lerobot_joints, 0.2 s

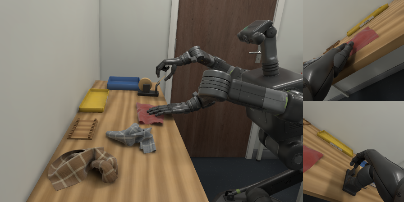R joints 131 84 -90 131 -122 68 -123, 527 -335 933, 42 -3 -91, 90 -7 42, 30, tips 15 24 124, 24 69 125, 6 70 125, -10 40 66, -21 39 59. L joints 122 -1 -113 111 37 -89 124, 527 -99 760, 41 -7 -91, -91 0 -41, 30, tips 55 -104 75, 27 -143 97, 4 -153 102, -18 -145 97, -40 -123 85. Torso joints 100. Base. Camera 710 984 1231, -9 -94 -32, -100 8 6
{"right_j1.pos": 131.3, "right_j2.pos": 83.5, "right_j3.pos": -89.6, "right_j4.pos": 131.4, "right_j5.pos": -122.4, "right_j6.pos": 68.5, "right_j7.pos": -122.6, "right_grip.pos": 32, "right_thumb_x.pos": 14.9, "right_thumb_y.pos": 24.1, "right_thumb_z.pos": 124.1, "right_index_x.pos": 23.8, "right_index_y.pos": 69.3, "right_index_z.pos": 125.1, "right_middle_x.pos": 6.2, "right_middle_y.pos": 69.6, "right_middle_z.pos": 125.0, "right_ring_x.pos": -9.9, "right_ring_y.pos": 40.0, "right_ring_z.pos": 65.9, "right_little_x.pos": -21.1, "right_little_y.pos": 39.1, "right_little_z.pos": 59.3, "left_j1.pos": 121.7, "left_j2.pos": -1.5, "left_j3.pos": -113.0, "left_j4.pos": 110.7, "left_j5.pos": 37.3, "left_j6.pos": -88.8, "left_j7.pos": 124.2, "left_grip.pos": 31, "left_thumb_x.pos": 55.4, "left_thumb_y.pos": -103.6, "left_thumb_z.pos": 74.7, "left_index_x.pos": 26.7, "left_index_y.pos": -143.2, "left_index_z.pos": 97.3, "left_middle_x.pos": 4.4, "left_middle_y.pos": -153.5, "left_middle_z.pos": 102.1, "left_ring_x.pos": -18.0, "left_ring_y.pos": -145.2, "left_ring_z.pos": 97.0, "left_little_x.pos": -39.5, "left_little_y.pos": -122.5, "left_little_z.pos": 84.7, "t1.pos": 100.5, "forward.pos": 0.0, "left.pos": 0.0, "turn_left.pos": 0.0}

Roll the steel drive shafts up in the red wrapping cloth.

{"right_j1.pos": 131.3, "right_j2.pos": 83.5, "right_j3.pos": -89.6, "right_j4.pos": 131.4, "right_j5.pos": -122.4, "right_j6.pos": 68.5, "right_j7.pos": -122.6, "right_grip.pos": 31, "right_thumb_x.pos": 14.6, "right_thumb_y.pos": 23.4, "right_thumb_z.pos": 124.3, "right_index_x.pos": 23.6, "right_index_y.pos": 69.8, "right_index_z.pos": 125.2, "right_middle_x.pos": 6.2, "right_middle_y.pos": 69.6, "right_middle_z.pos": 125.1, "right_ring_x.pos": -10.0, "right_ring_y.pos": 40.2, "right_ring_z.pos": 65.5, "right_little_x.pos": -20.8, "right_little_y.pos": 39.1, "right_little_z.pos": 59.3, "left_j1.pos": 121.8, "left_j2.pos": -1.4, "left_j3.pos": -113.0, "left_j4.pos": 110.8, "left_j5.pos": 37.4, "left_j6.pos": -88.7, "left_j7.pos": 124.2, "left_grip.pos": 30, "left_thumb_x.pos": 55.9, "left_thumb_y.pos": -103.8, "left_thumb_z.pos": 74.7, "left_index_x.pos": 26.8, "left_index_y.pos": -143.3, "left_index_z.pos": 97.2, "left_middle_x.pos": 4.3, "left_middle_y.pos": -153.2, "left_middle_z.pos": 102.4, "left_ring_x.pos": -18.1, "left_ring_y.pos": -145.0, "left_ring_z.pos": 97.2, "left_little_x.pos": -39.6, "left_little_y.pos": -122.5, "left_little_z.pos": 84.8, "t1.pos": 100.4, "forward.pos": 0.0, "left.pos": 0.2, "turn_left.pos": 0.0}
